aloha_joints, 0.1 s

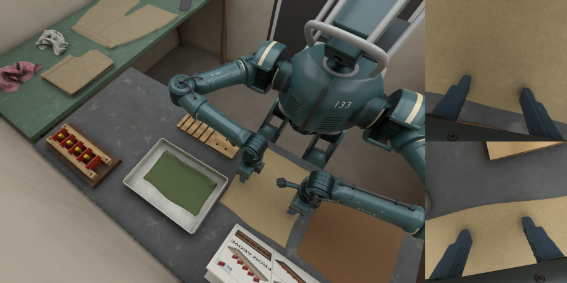R joints 95 34 -98 122 -89 83 -3, 349 -89 820, -1 0 -100, -100 -1 1, 67. L joints 100 37 -104 123 93 -79 -6, 355 108 820, 0 0 -100, -100 1 0, 65. Torso joints 267. Base. Camera 646 -9 1576, -38 -31 -87, -57 82 -4
[1.751, 0.646, -1.815, 2.141, 1.618, -1.376, -0.103, 0.59, 1.658, 0.596, -1.711, 2.129, -1.553, 1.454, -0.049, 0.61, 0.267, 0.000, 0.000, 0.000]

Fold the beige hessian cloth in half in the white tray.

[1.745, 0.646, -1.819, 2.141, 1.610, -1.371, -0.102, 0.59, 1.652, 0.595, -1.715, 2.128, -1.561, 1.450, -0.048, 0.61, 0.267, 0.000, 0.000, 0.000]
